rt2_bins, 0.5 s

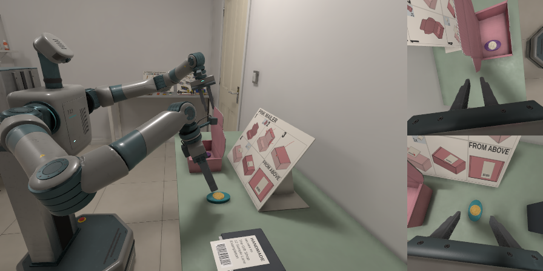R 712 -320 906, 38 4 -92, 11 -99 0, 87. L 746 168 1049, 30 -6 -95, -95 -9 -29, 30. Base. Camera 638 -937 1303, 7 93 -35, 100 -6 3

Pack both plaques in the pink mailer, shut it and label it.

0 147 130 81 128 128 127 100 128 128 128 128 128 128 195 128 128 128
